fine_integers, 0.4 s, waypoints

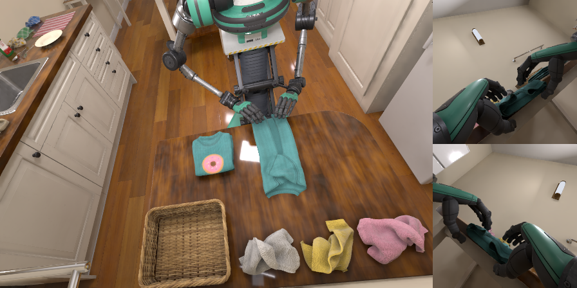R 374 -43 782, 74 47 -49, 41 28 87, 57, tips 15 11 125, 21 82 125, 4 82 125, -13 83 121, -28 86 110. L 369 49 780, 73 -46 -50, -43 26 -87, 57, tips 15 -11 124, 21 -83 125, 4 -82 126, -12 -83 122, -28 -85 109. Base. Camera 990 -120 1556, -56 -13 -82, 7 98 -20
37410,-4319,78163,11191,20709,11995,5684,1499,1054,12479,2080,8232,12542,431,8244,12540,-1250,8303,12134,-2773,8559,10952,36906,4941,77976,-11527,20705,-11978,5659,1482,-1098,12438,2097,-8273,12544,394,-8241,12556,-1245,-8293,12189,-2772,-8539,10920,0,0,0

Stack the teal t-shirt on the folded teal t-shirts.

38014,-4311,78202,11201,20706,11990,5718,1513,1080,12480,2076,8197,12543,433,8202,12544,-1247,8295,12136,-2763,8557,10953,37352,4794,77961,-11532,20708,-11982,5702,1497,-1138,12439,2092,-8233,12545,396,-8201,12560,-1241,-8293,12191,-2763,-8511,10922,11,-10,3
